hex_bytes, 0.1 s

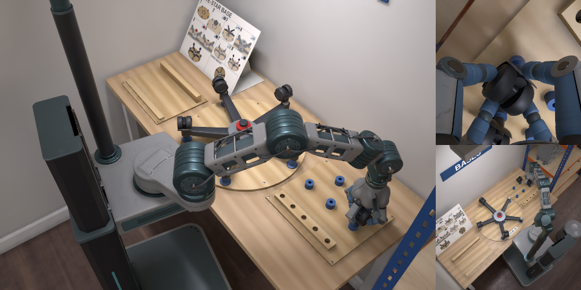R 430 1068 708, 0 100 1, -57 0 82, 48, tips 0 -33 157, 37 0 158, 0 34 157, -31 0 159. Base. Camera 1130, -1 73 68, 100 1 0

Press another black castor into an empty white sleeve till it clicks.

800800800800800800D1E80086A7D07598007AC80075F7AA8A78007A2800800800
